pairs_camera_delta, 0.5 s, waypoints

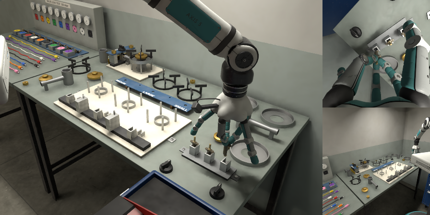R 184 91 791, 0 86 51, 65 -38 65, 1, tips 0 -7 146, 92 -30 144, 6 8 147, -6 8 147, -97 -31 142. Base. Camera 589, 0 -86 -51

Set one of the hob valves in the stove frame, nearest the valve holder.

position x=-109 y=-71 z=+16 rotation rx=+0.0 ry=-0.1 rz=+0.1 grip=-1 thumb thumb_x=+0 thumb_y=+10 thumb_z=-6 index index_x=-2 index_y=+1 index_z=+1 middle middle_x=-5 middle_y=-8 middle_z=-6 ring ring_x=+5 ring_y=-8 ring_z=-6 little little_x=-4 little_y=-1 little_z=-2 | base forward=+0 left=+0 turn_left=+0.0
